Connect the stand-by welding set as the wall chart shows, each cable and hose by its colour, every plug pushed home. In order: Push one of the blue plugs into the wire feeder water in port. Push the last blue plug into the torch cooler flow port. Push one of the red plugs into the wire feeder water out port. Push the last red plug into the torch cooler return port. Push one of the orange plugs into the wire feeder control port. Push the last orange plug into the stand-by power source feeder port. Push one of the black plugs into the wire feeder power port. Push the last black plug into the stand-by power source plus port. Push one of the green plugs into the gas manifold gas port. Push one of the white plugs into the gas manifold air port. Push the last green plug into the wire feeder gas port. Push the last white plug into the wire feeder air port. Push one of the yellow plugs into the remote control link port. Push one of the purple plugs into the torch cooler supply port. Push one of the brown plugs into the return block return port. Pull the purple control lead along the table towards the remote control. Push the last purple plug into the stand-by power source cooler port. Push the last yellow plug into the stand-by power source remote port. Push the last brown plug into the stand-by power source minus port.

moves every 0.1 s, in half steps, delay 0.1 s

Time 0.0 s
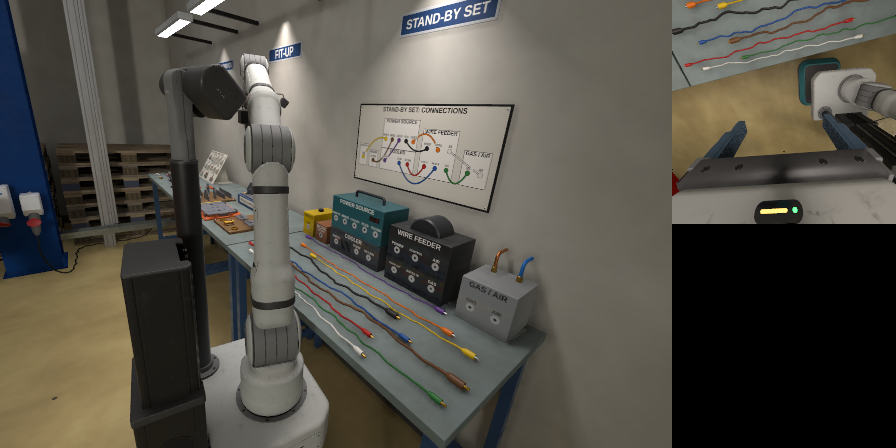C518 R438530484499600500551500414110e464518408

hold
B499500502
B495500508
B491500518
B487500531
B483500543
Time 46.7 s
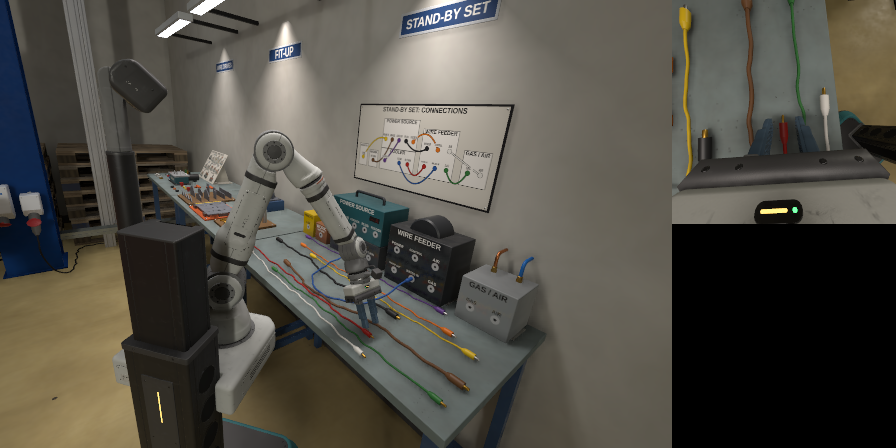C518 R534647444528589465421500438027e461523451

R496534517502500504500
R496536509502500501492
R496528502
R496516499
R496508499
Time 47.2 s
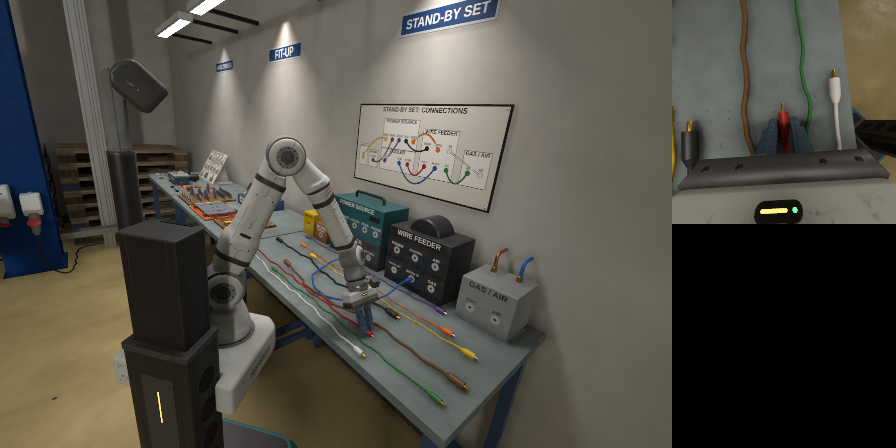C518 R533655447527590465421500439018e466526454

hold
R500500500
R500498500500500500481
hold
hold
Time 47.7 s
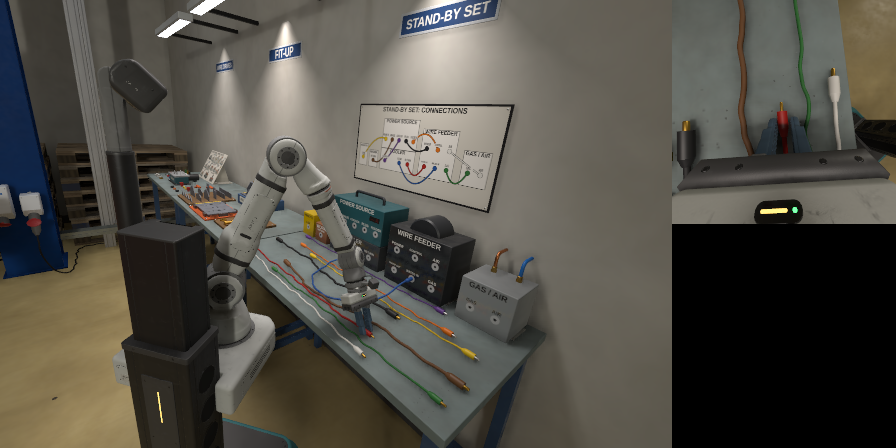C518 R532655447527590465421500439018e467526454

hold
hold
hold
hold
R500488500
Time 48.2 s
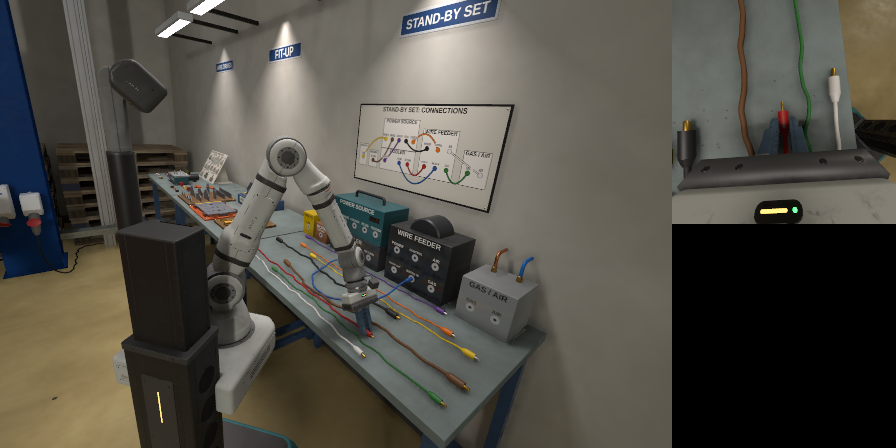C518 R533655447527590465421500439014e467526454

R500472500
R502450508500490500500
R505434522500476500500
R509434542500468500500
R512446558498464499500
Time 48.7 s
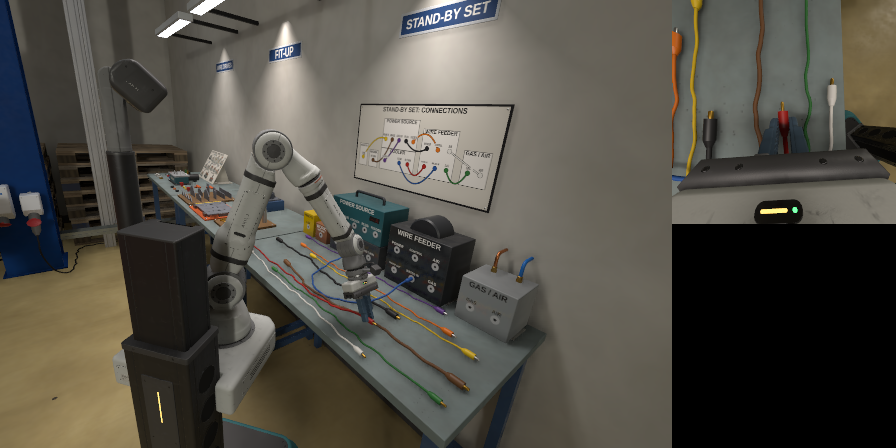C518 R534642452532590470431500428014e455521452

R515462568498462499500
R518472571500462500500
R519480570500462500500
R519486570500462500500
R516492570500462500500
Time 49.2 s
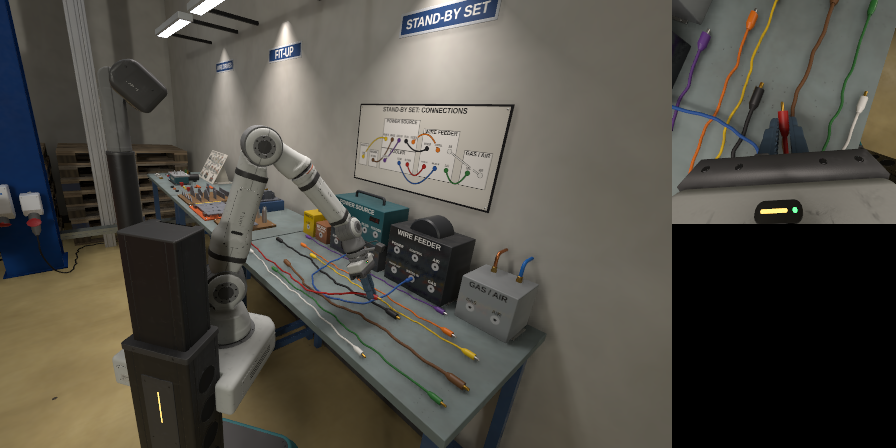C518 R538635470541589482461499408014e451520454

R517496569501462498500
R517500569501462498500
R517504566500462500500
R518508567500462500500
R518510567501462498500
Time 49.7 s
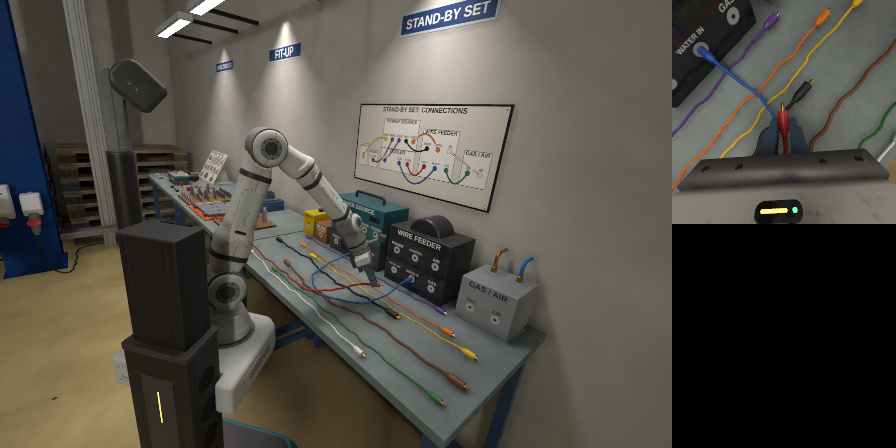C518 R543635489546589497496499400014e454522458

R518510567503462499500
R518510567503462499500
R523512568501462498500
R523514570501462498500
R525514571500462500500
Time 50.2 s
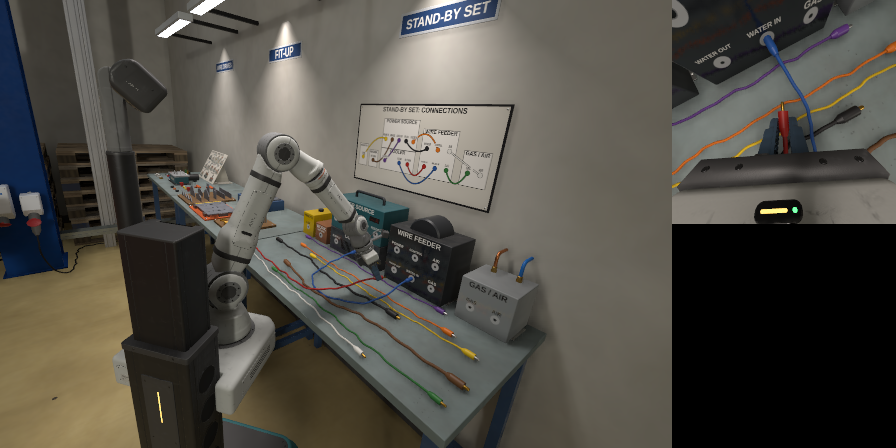C518 R549638507545588514531500405014e462525464

R528516571500462500500
R532518569503464499500
R535520564503466499500
R532518550501472498500
R525514535501480498500
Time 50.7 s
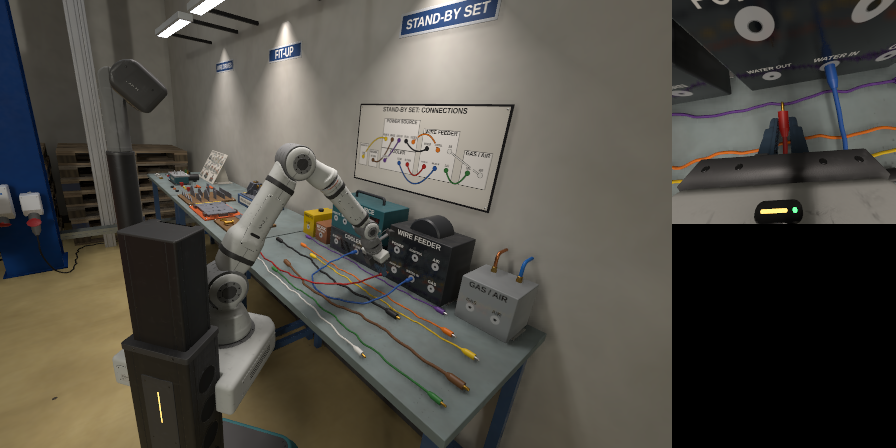C518 R557643525539588528558500419014e473533471

R516508520
R506504506500496500500
hold
R498498499
hold
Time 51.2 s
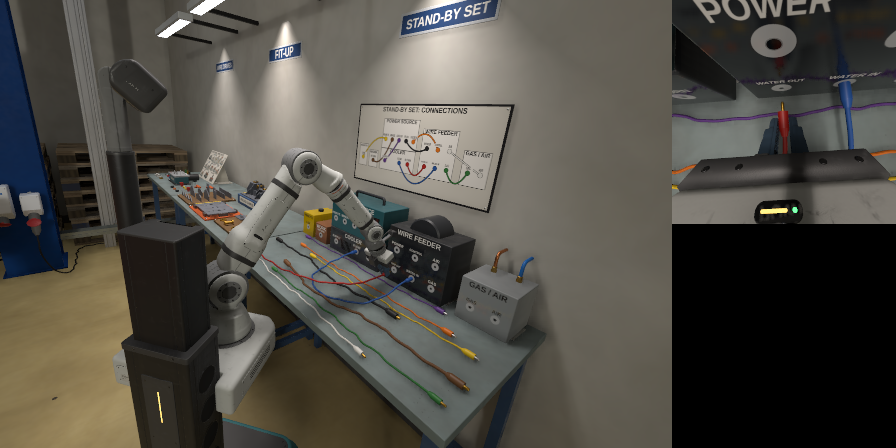C518 R559644527538588530562500422014e475534473

hold
R502500501
R505498503
R507498504
R507498504
R507500504
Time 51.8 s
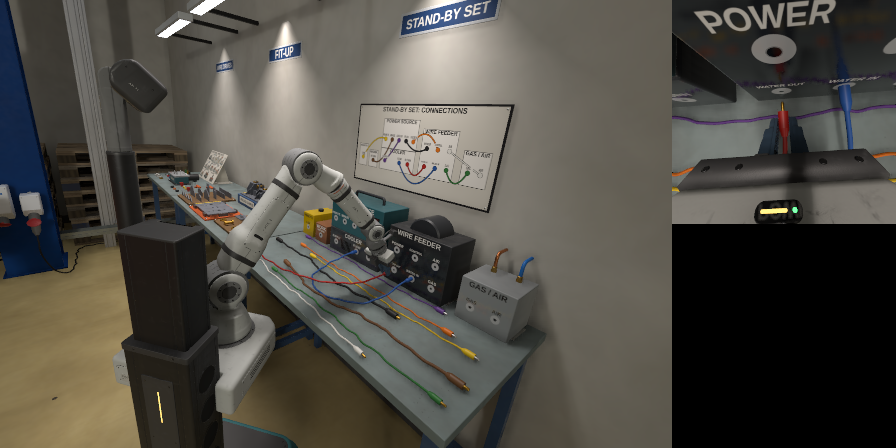C518 R560644528538588530562500422014e476535473

R508498505500498500500
R508498505
R508498505
R507498507
R507498507
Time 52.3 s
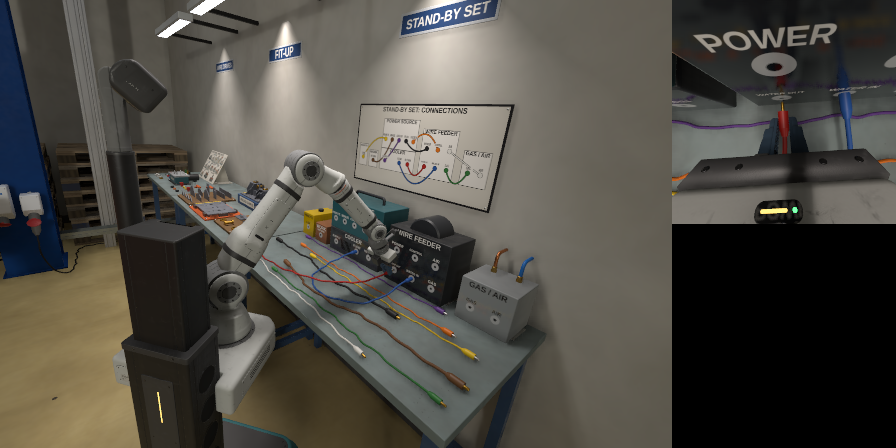C518 R563644530537588530563500422014e477536474

R508500505
R508500505
R507500507
R512502508
R512502508
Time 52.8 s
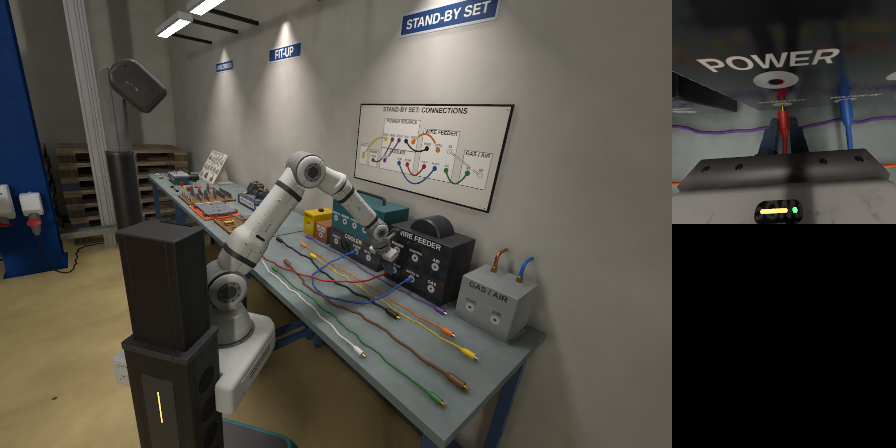C518 R564644531537588530563500422014e479537475

R513500509
R514500512
R517500514
R521500516
R524502518
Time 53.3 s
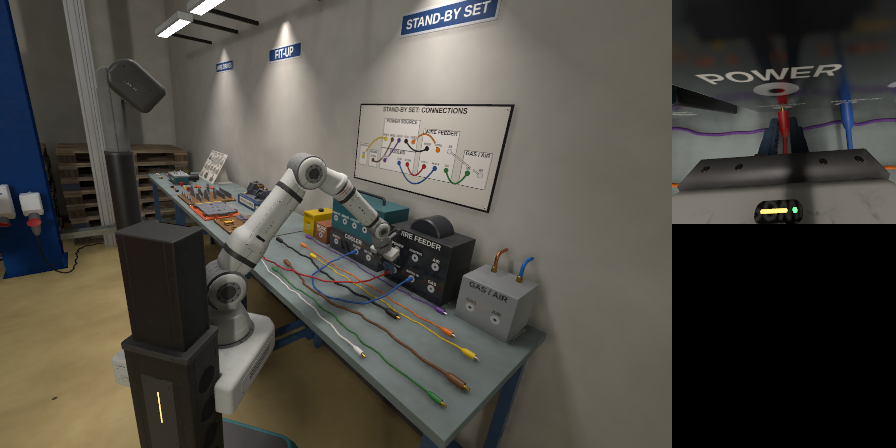C518 R565644532535589529563500422014e480538476

R503502502501500498500
hold
R495504497501500498500
hold
hold
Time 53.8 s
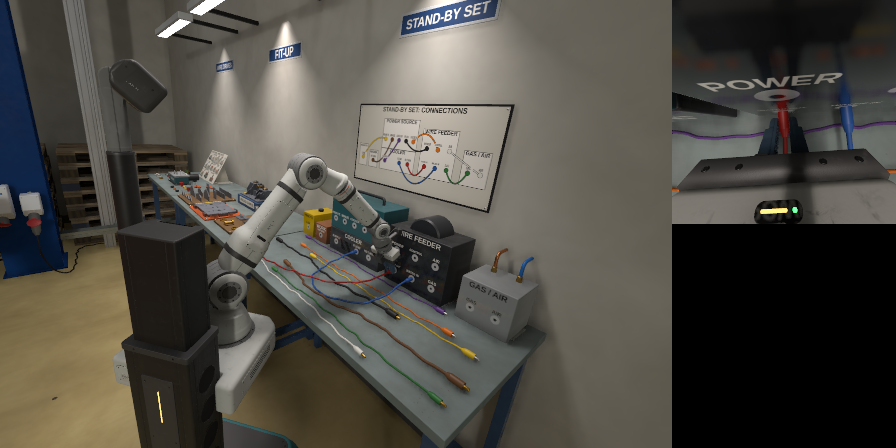C518 R566644532537588530562500422014e479538475

hold
R496502495500500500500
R494502494
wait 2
R498498499500500500500
hold
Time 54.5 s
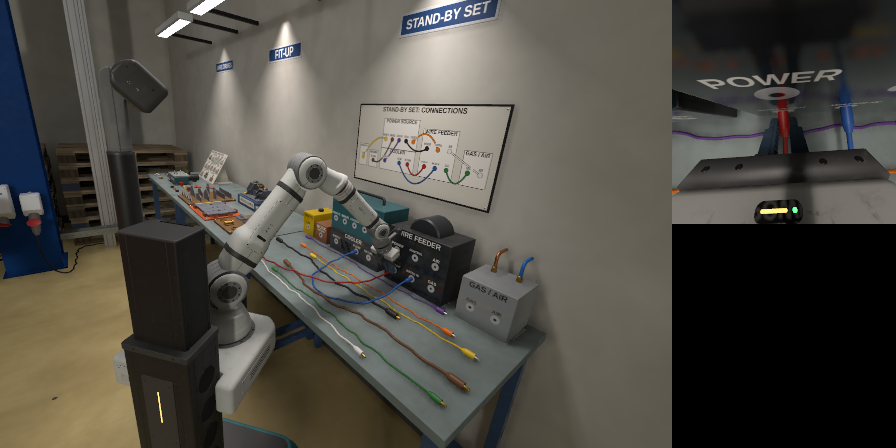C518 R566644532538587530562500422014e479538475

hold
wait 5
R500500500500500500514
hold
hold
hold
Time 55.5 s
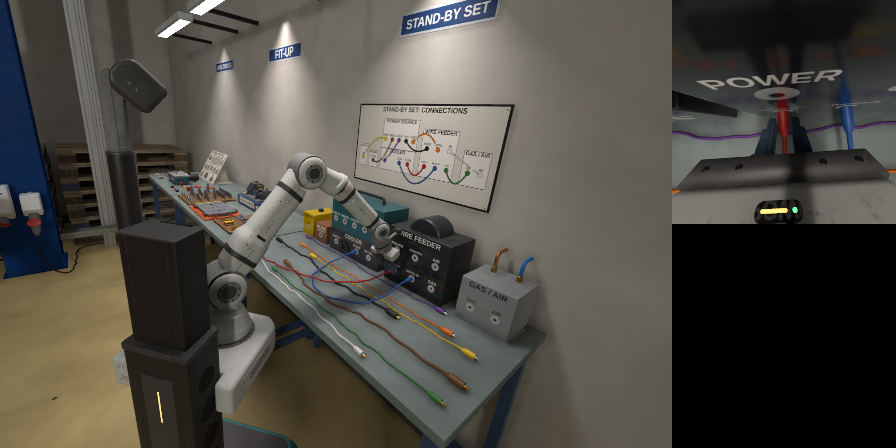C518 R566644532538588530562500422028e479538475

R497496498
R489484491
R483474486499500502504
R482472488499498502500
R482478495
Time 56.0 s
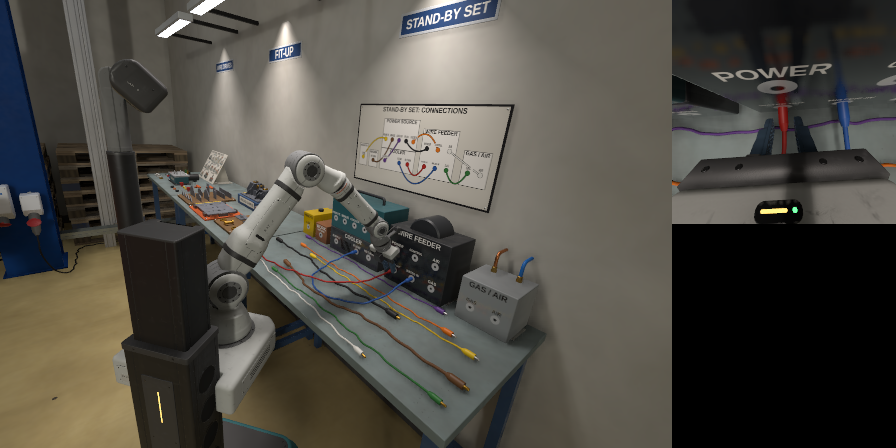C518 R563640530537588530563500422032e476535473

R467486510500494500500
R447492523500488500500
R425496534500484500500
R409498543500480500500
R403498546500478500500
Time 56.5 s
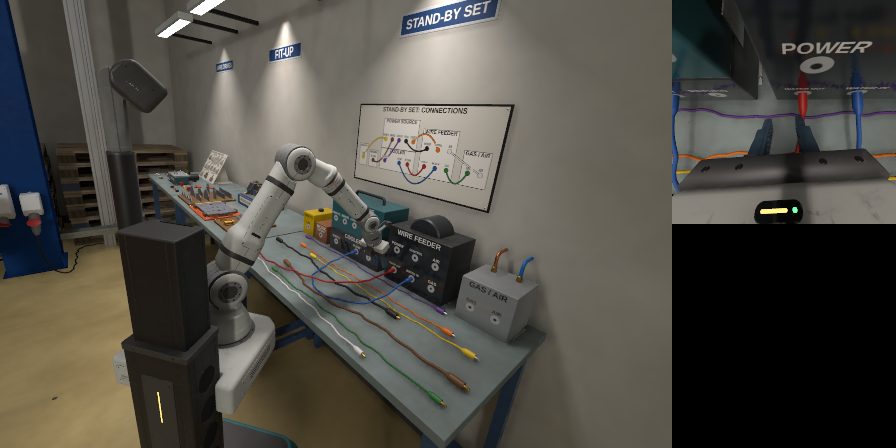C518 R549637536534588533570500429032e467530473

R403498546501478503500
R404500547501476503500
R403500549500474500500
R403500549500474500500
R403500549501474503500
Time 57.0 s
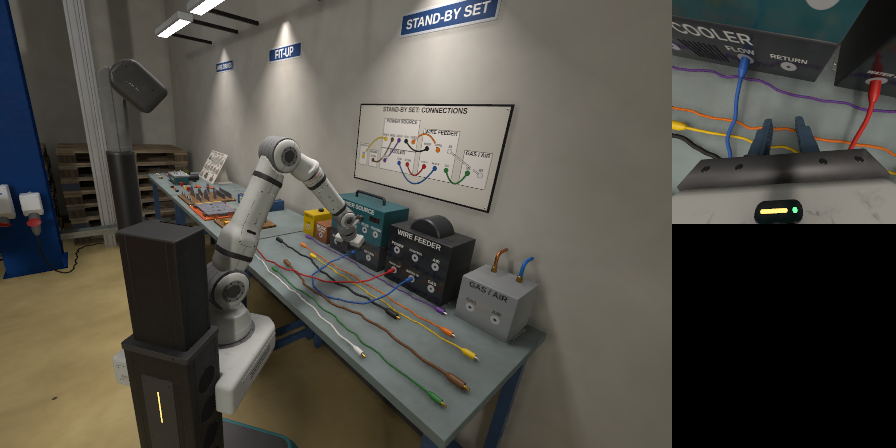C518 R523637549526588540584499446032e456526474

R403502549501472503500
R403502549499472502500
R403500549500472500500
R403500549502472501500
R403500549501472503500
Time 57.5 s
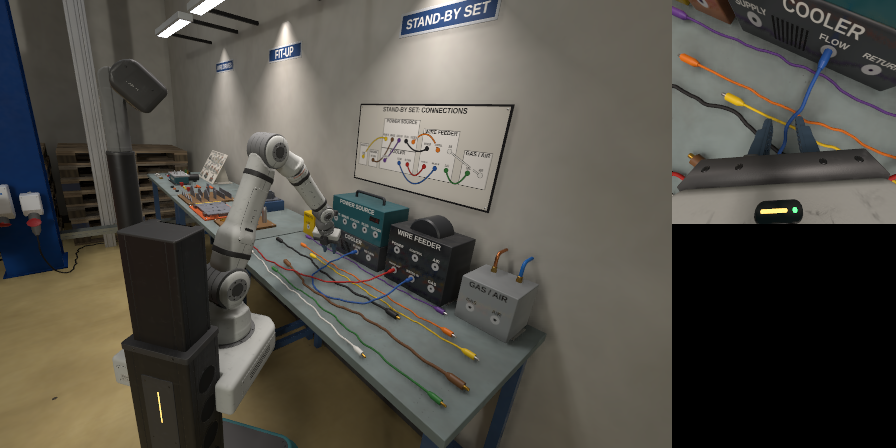C518 R497638562515588545595500469032e448525477

R403500549501470503500
R403502549500470500500
R404502547500472500500
R403502549501472503500
R403500549501472503500
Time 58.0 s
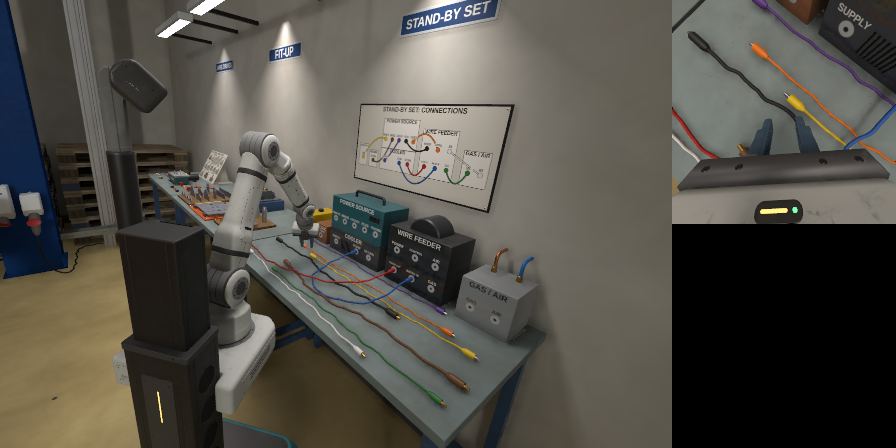C518 R470638575502588547600500495032e442526483

R403500549500472500500
R404500547500472500500
R406502548501472503500
R406502548501472503500
R406502548500474500500
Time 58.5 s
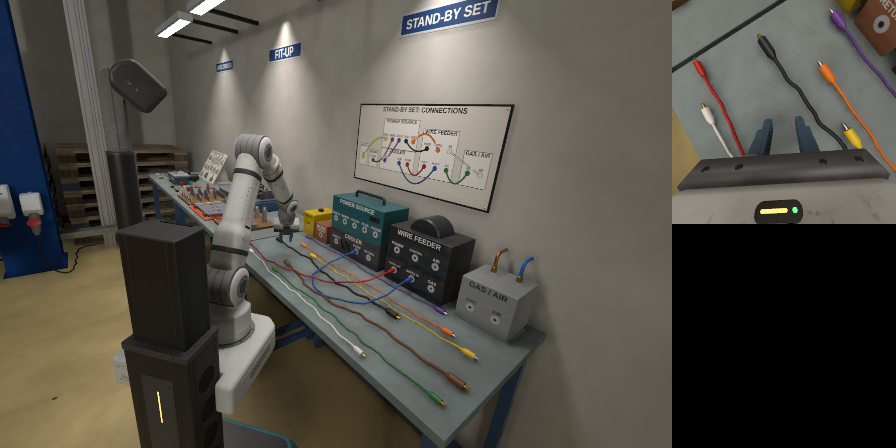C518 R444639588489588546598501521032e435529491

R406502548500474500500
R405504550502476501500
R403504549502476501500
R403504549502476501500
R407504547500478500500
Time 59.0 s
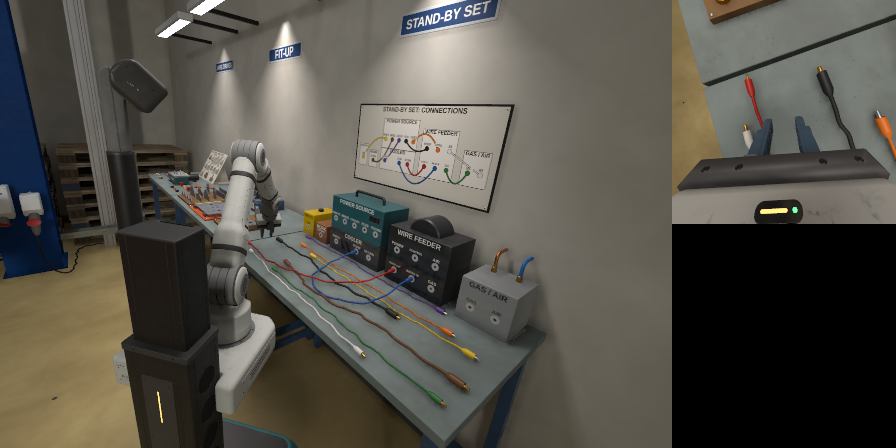C518 R418640601479588542590500543032e427535502

R415506545500480500500
R425506537501484503500
R445506529501488503500
R464504519502492501500
R482502510
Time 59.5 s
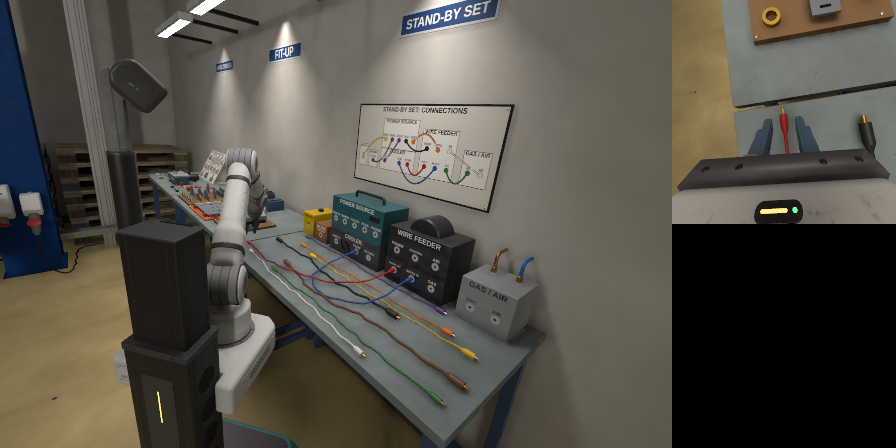C518 R399642611473588538582501557032e421542510

hold
R501500498500500500500
R501500498
hold
hold
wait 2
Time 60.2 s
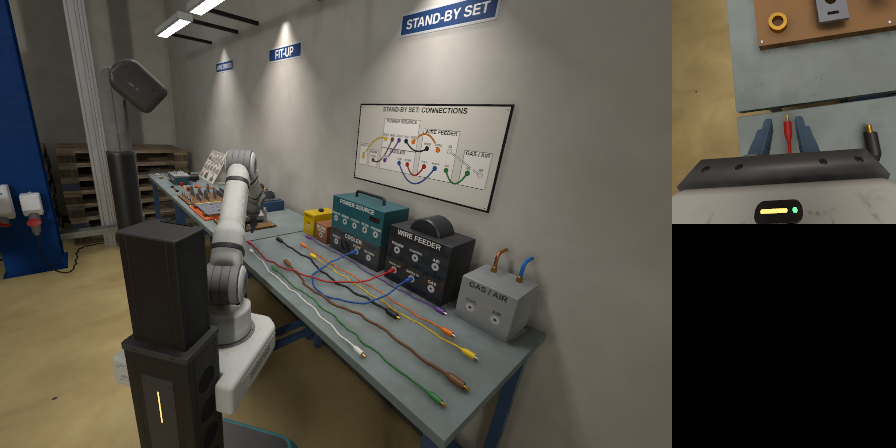C518 R397642612472588538582501557032e421542510

R503498499
hold
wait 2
R501512498
R505526496
R508540496
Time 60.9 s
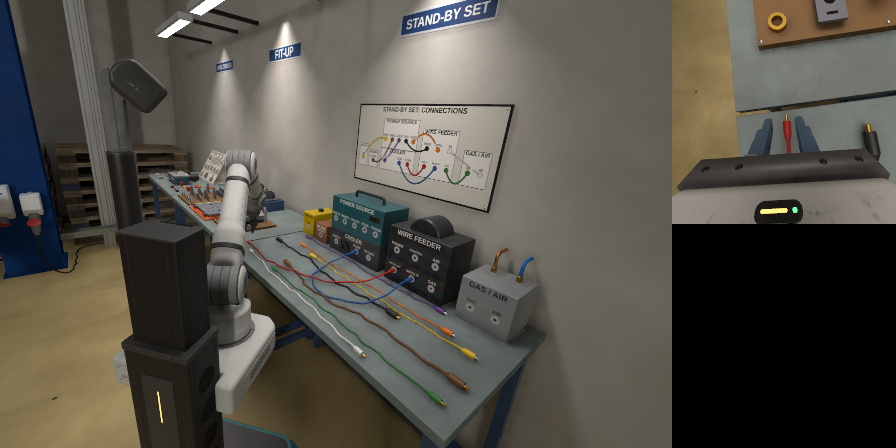C518 R398643612472588538582501557032e421543511

R508546496501500498500
R506546494
R503538495
R502526497
R501516498
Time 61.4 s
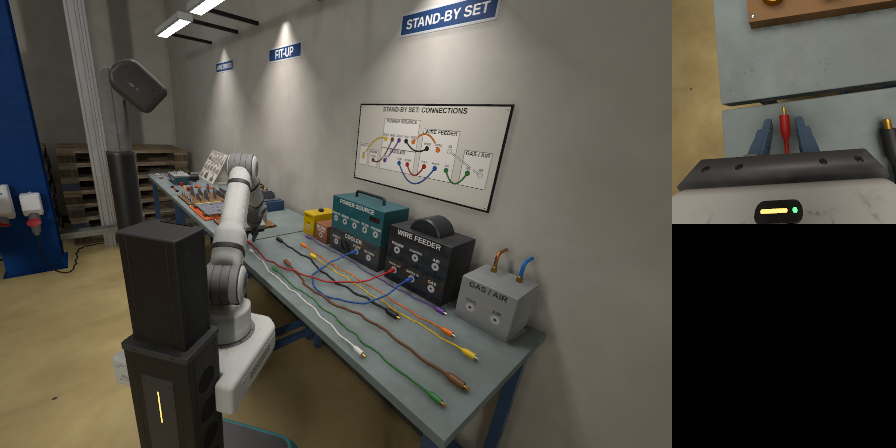C518 R400655610473588538582500557032e421546514

R501508498
hold
hold
R501502498500500500468
hold
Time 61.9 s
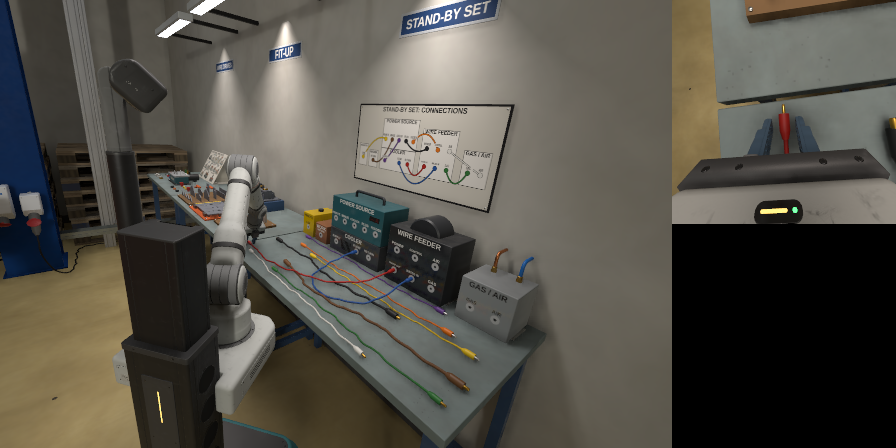C518 R400656610473588539582500557030e421546515

hold
hold
hold
hold
R500500500
R500486500
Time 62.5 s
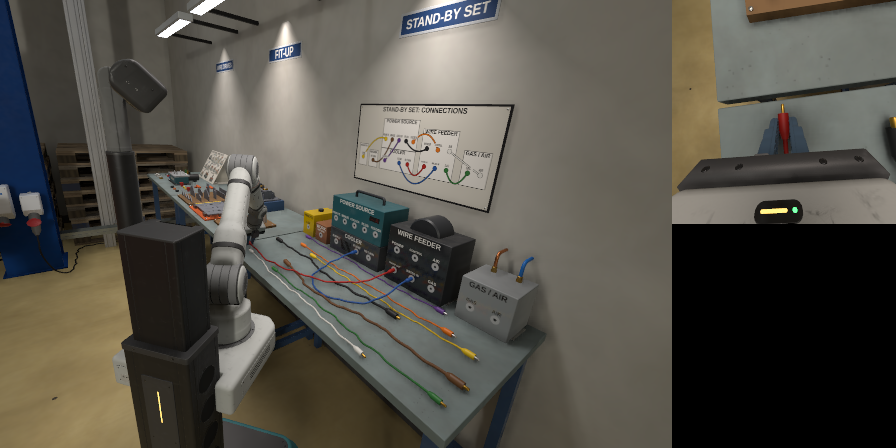C518 R400656610473588539582500557014e421546514

R503466499500502500500
R516444494500508500500
R537436484500516500500
R565444473500522500500
R589458467500526500500
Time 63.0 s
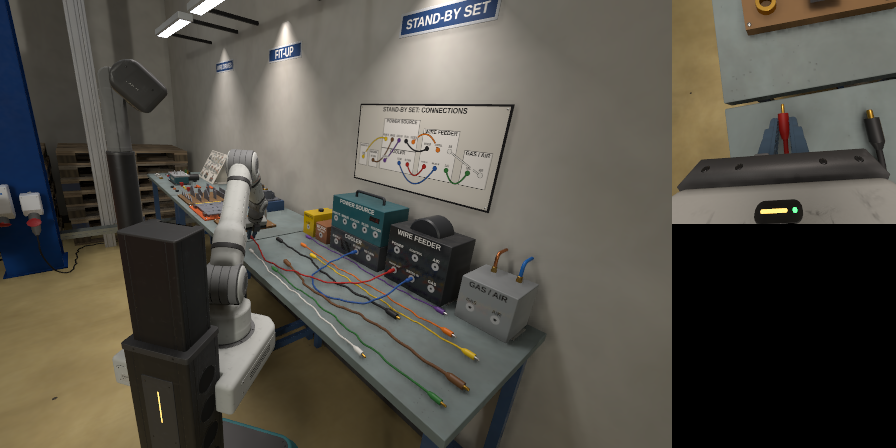C518 R405644608476588541586500550014e424539506

R600474465500528500500
R604482465500530500500
R606488466498532499500
R606490469498532499500
R605492471501532498500
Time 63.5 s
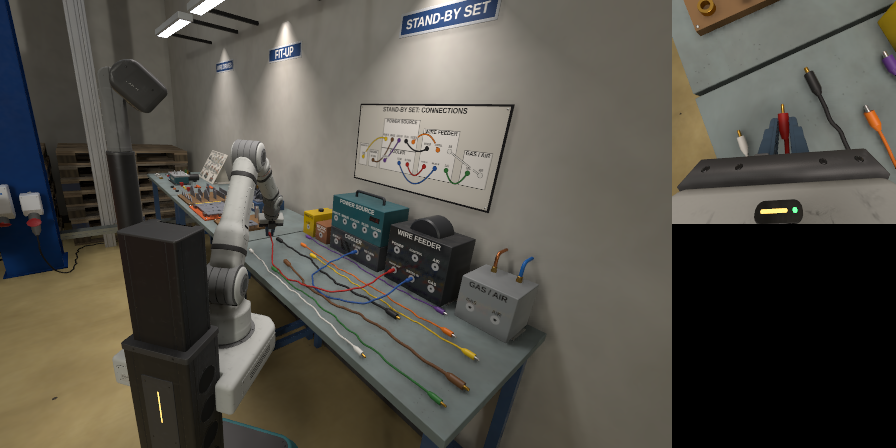C518 R433638599488588546597501525014e433532496

R607490472501534498500
R607490475498534499500
R608488478498534499500
R609486480501534498500
R608484478501536498500
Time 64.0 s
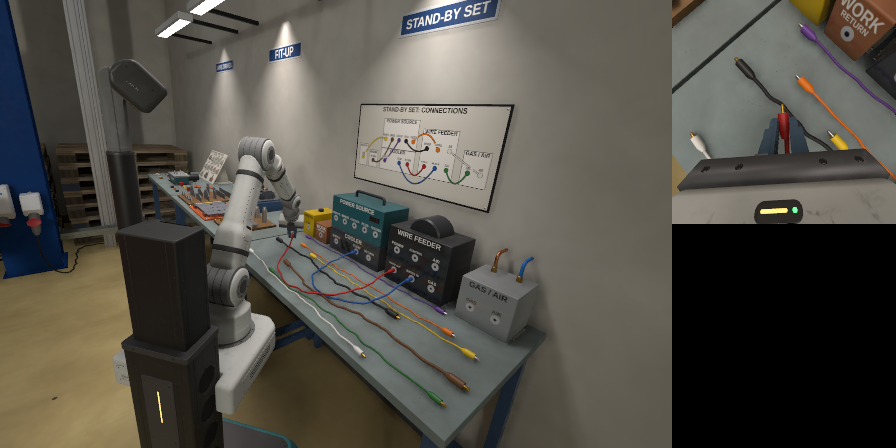C518 R462635592503588548600500494014e441530491

R607484475500536500500
R607486472498536499500
R606492466499534497500
R603498460501534498500
R598506452501534498500
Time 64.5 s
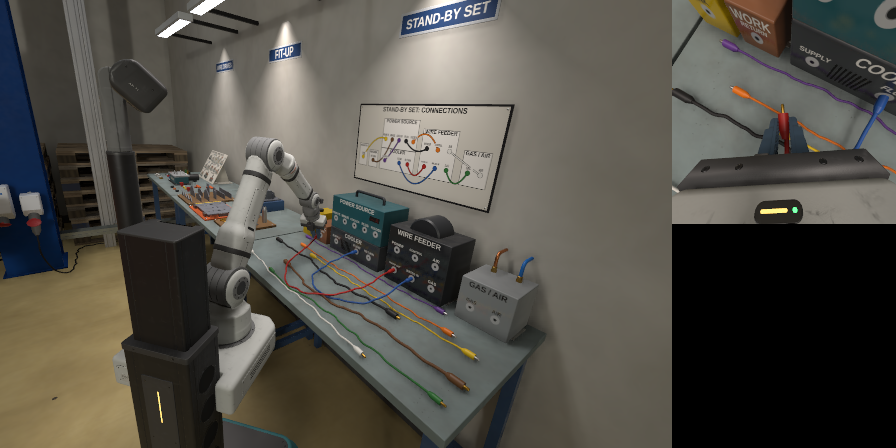C518 R491632584518588544592500462014e448529487

R596514445498532499500
R593520442498532499500
R590524439500532500500
R586528439501530498500
R584532441499528497500
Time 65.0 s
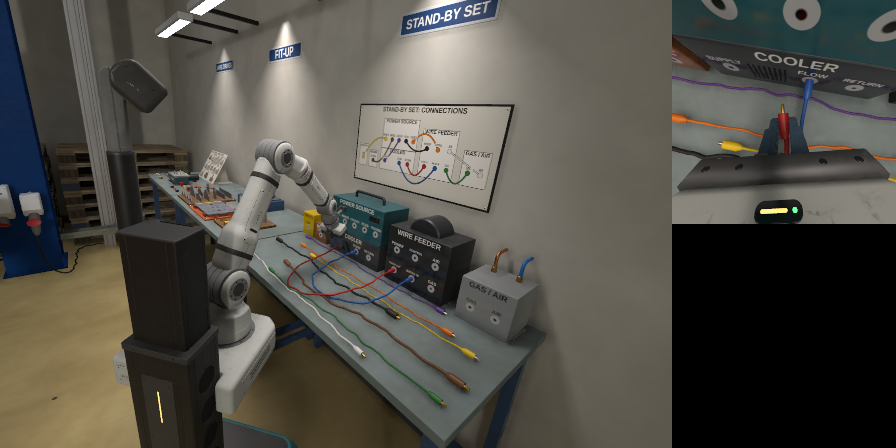C518 R516637569531588537577501436014e456531485

R577532445498524499500
R567528453500520500500
R549522465500516500500
R534516477500510500500
R518508490
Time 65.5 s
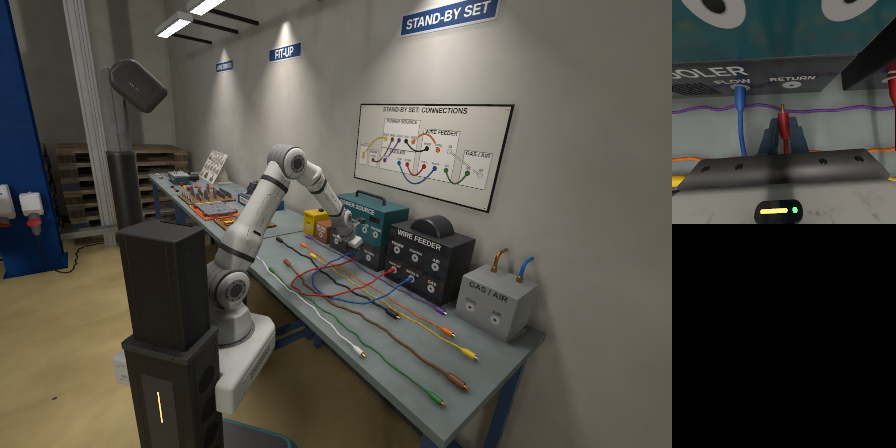C518 R534645557537588531563500422014e464534485

R507502497498502499500
hold
hold
hold
hold
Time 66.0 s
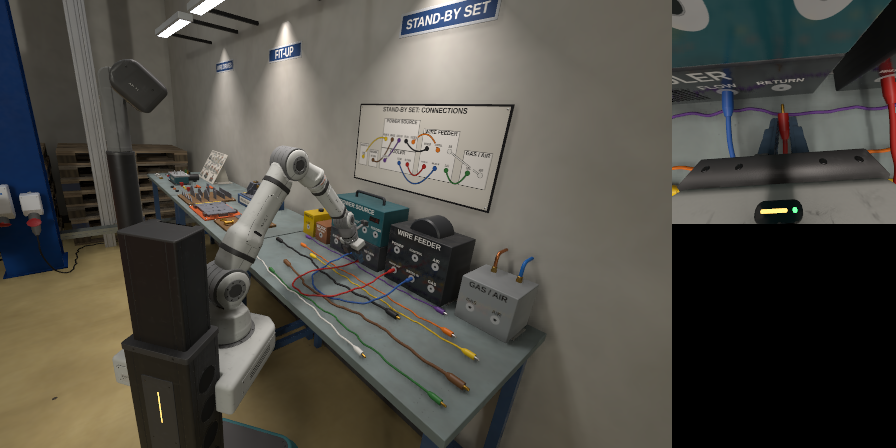C518 R535645556538588529562499421014e465535486

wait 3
R502498501
R503498502
R505500503
R507500504
R507500504
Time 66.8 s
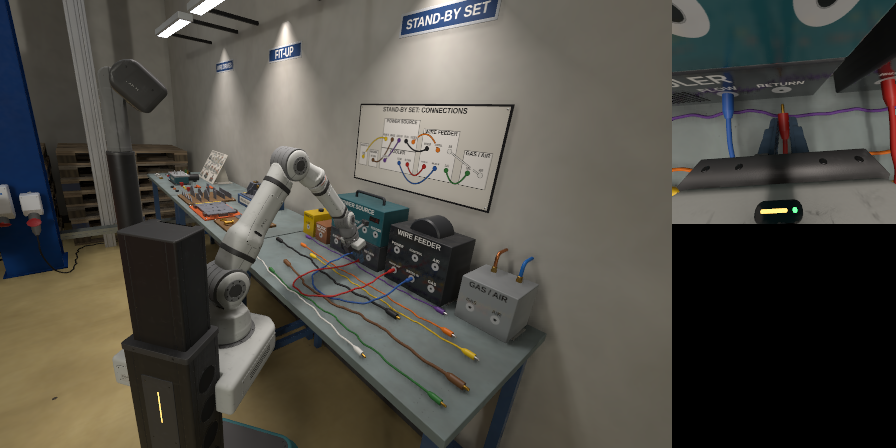C518 R536645557538588529562499422014e465535486

R507500504
R507498504501500503500
R506498506
R507498507
R507500507
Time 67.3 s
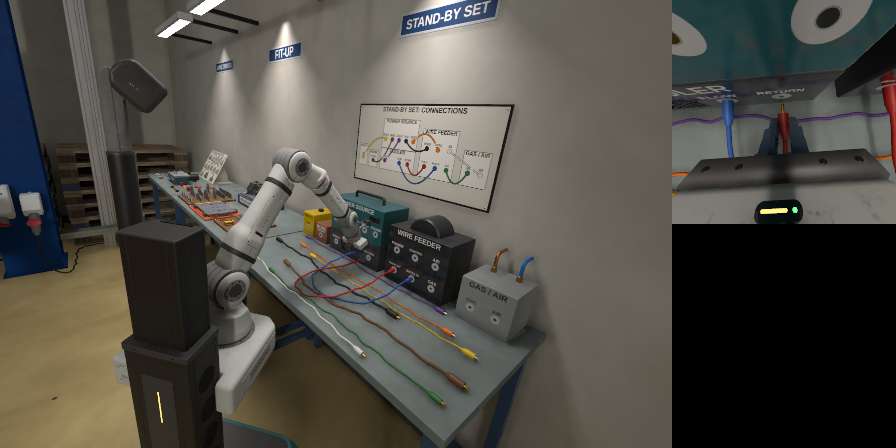C518 R538645559537588530562500422014e467536487

R508500505
R508500505
R508500505
R508500505
R508498505
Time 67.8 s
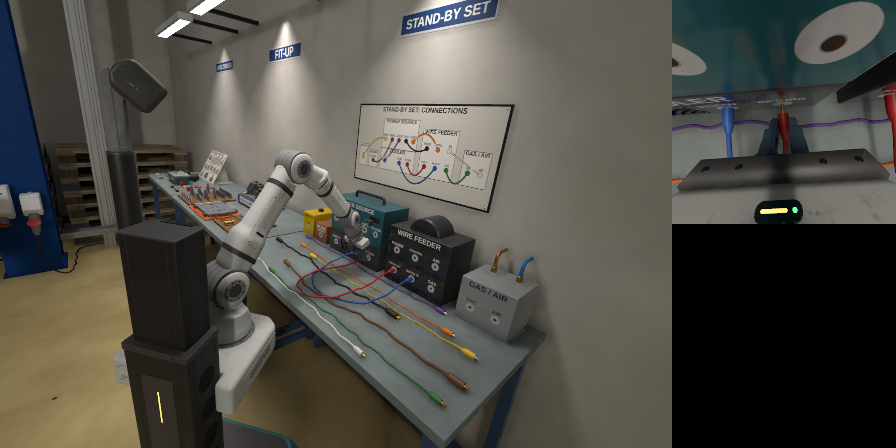C518 R540645560537588530562500422014e468538488

R508498505
R512498508
R512498508
R512498508
R513498509
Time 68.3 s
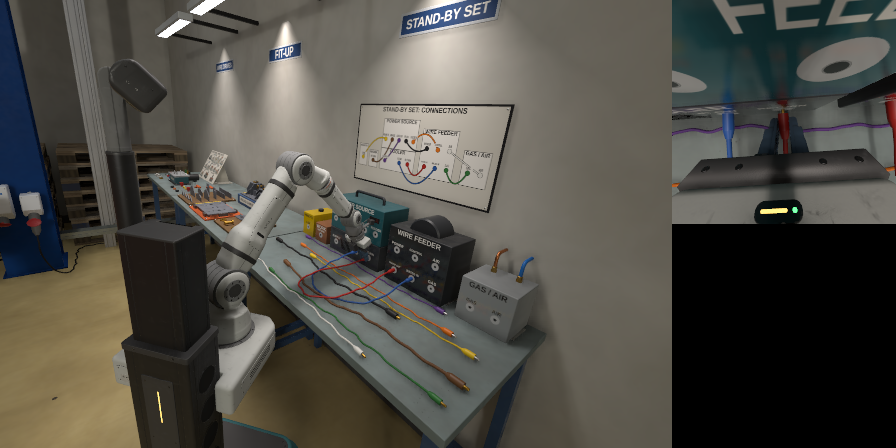C518 R542645561536589529562500422014e469539489

R516498513
R517498514
R517500514
R519498515
hold
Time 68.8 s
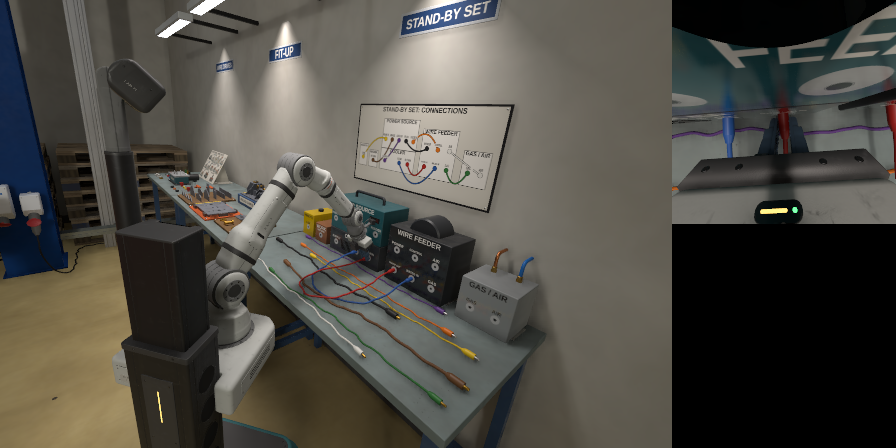C518 R543645562535589528562500421014e470540490

R503504502500500500500
R503502502502500497500
hold
hold
hold
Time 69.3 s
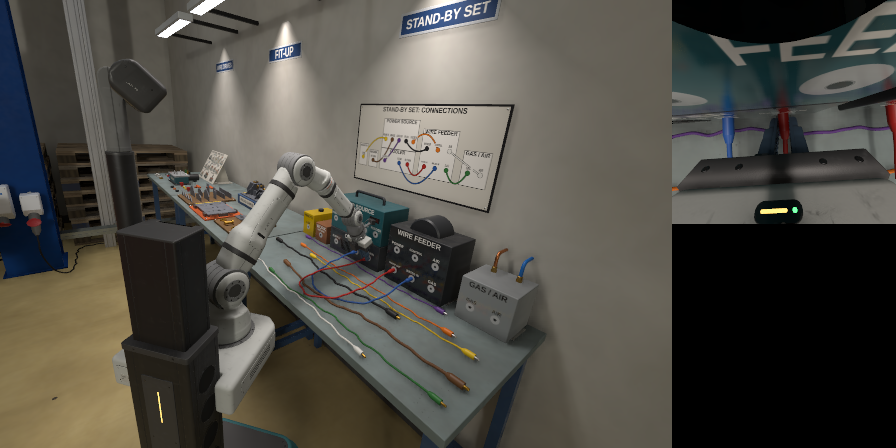C518 R543645562536589528562500421014e470540490

hold
R500500500500500500500
hold
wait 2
R500500500500500500514
hold
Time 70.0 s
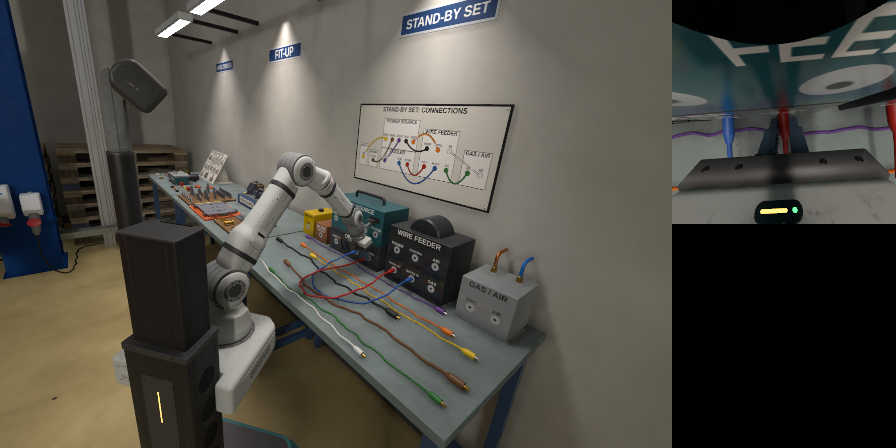C518 R543645562536589528562500421015e470539490

hold
hold
hold
R498490499501500498500
R494476494502500497507
R490460482502502497500
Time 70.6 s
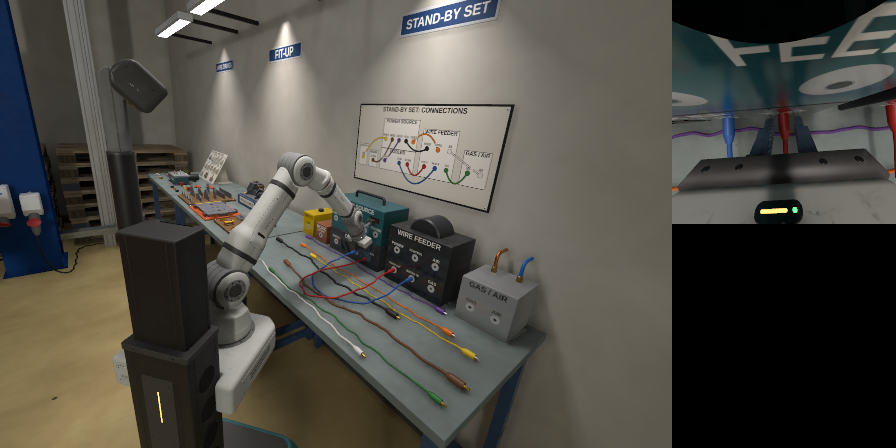C518 R543644562537588529562500421028e469538489

R489452466501508498500
R503454445500518500500
R522464419500528500500
R536476404502532501500
R543486401502534501500
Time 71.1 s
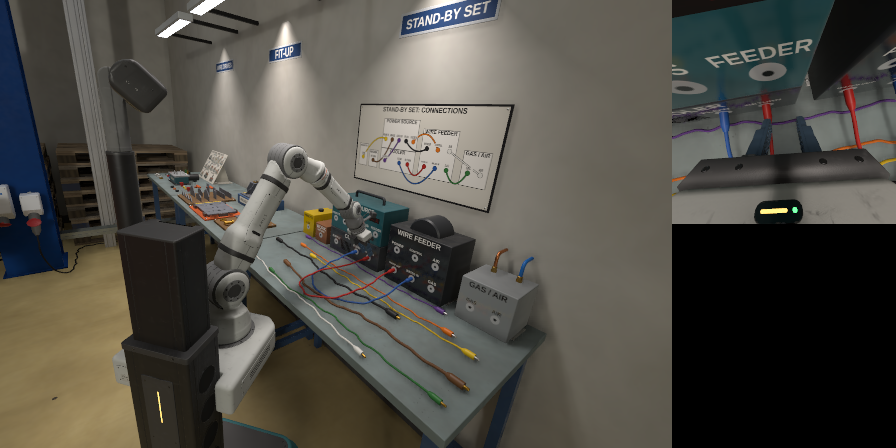C518 R545633545542588523546501411035e464530478

R548492402500536500500
R548496405498538499500
R547500406500538500500
R549502410500538500500
R551504411500538500500
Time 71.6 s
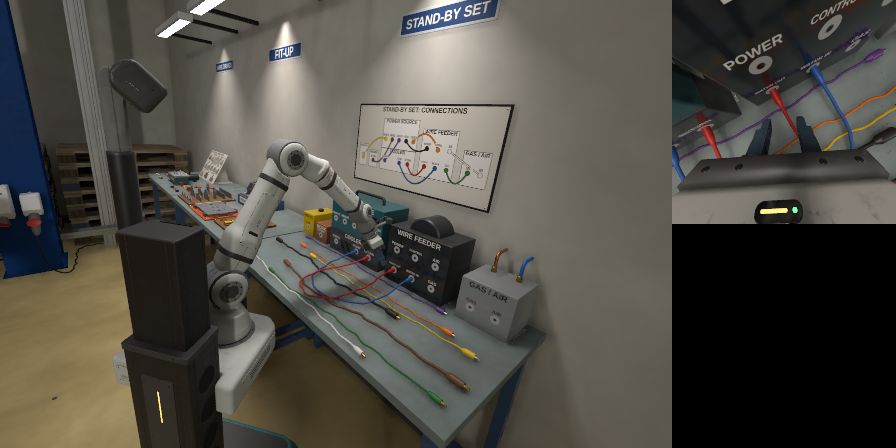C518 R557632521547588510517502401035e467529471

R550506413500538500500
R549508415500538500500
R549510415498538499500
R550510416498538499500
R550512416500538500500
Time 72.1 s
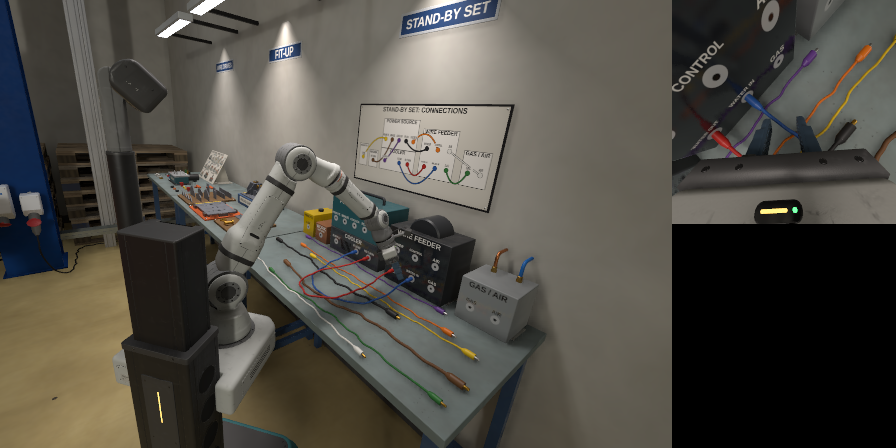C518 R570634498547588493481502402035e474532467

R552512414500538500500
R553512413500538500500
R553512413500538500500
R554514411498538499500
R555514409498536499500
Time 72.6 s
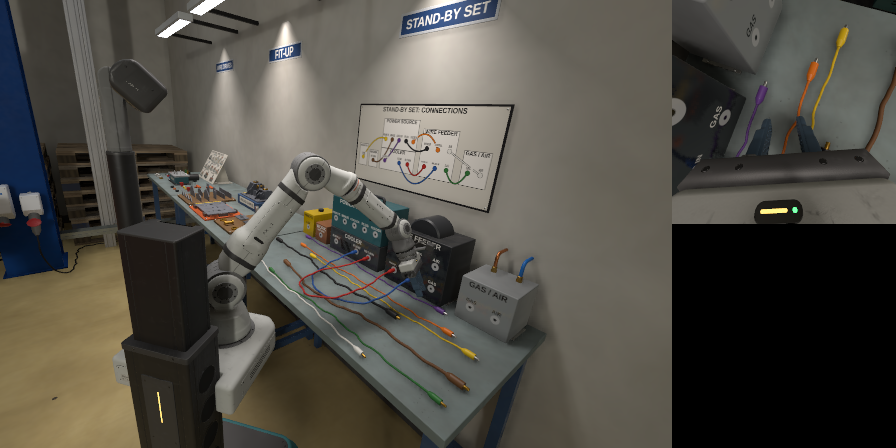C518 R585638475541588477448502415035e486539462

R556516407500536500500
R553516413500532500500
R547514421498528499500
R539512437498522499500
R528510454500514500500
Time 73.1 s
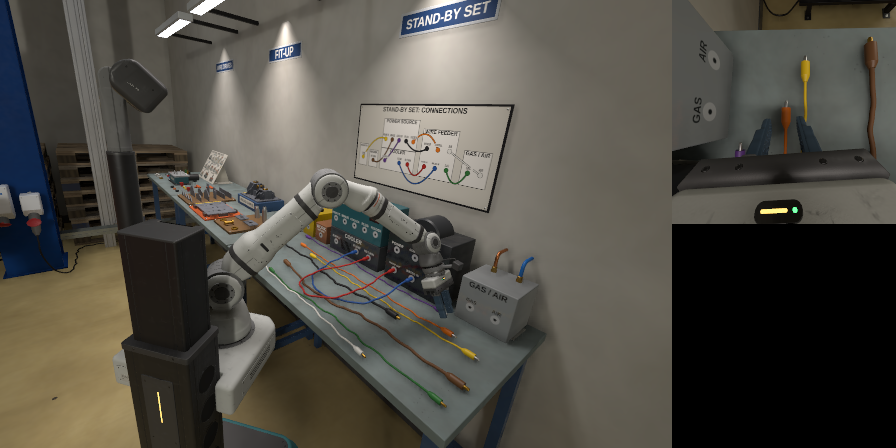C518 R599642452532588466425502434035e499549456

R515506474500508500500
R505502492
hold
R500500500
hold
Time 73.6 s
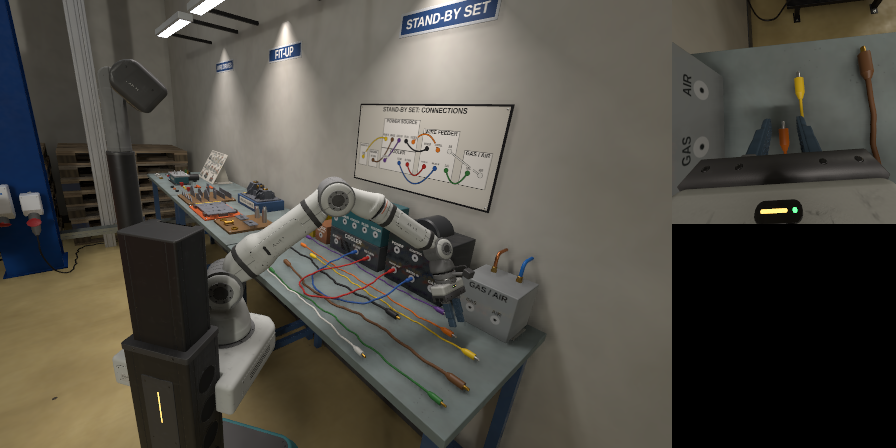C518 R602643447530588464422502438035e501551455

R497506505
R493516514
R489526524501500503500
R487530527
R490536522501498503500
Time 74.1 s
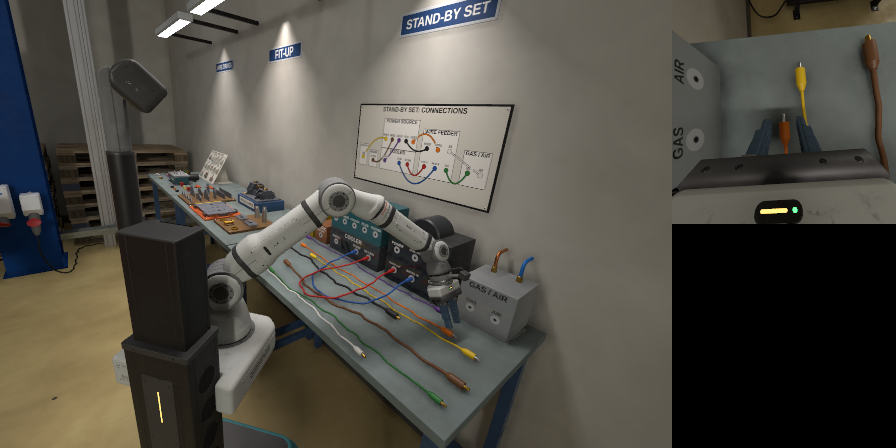C518 R599648451529589464422501438035e502552457

R494538513
R497534505
R496524502
R499512502
hold
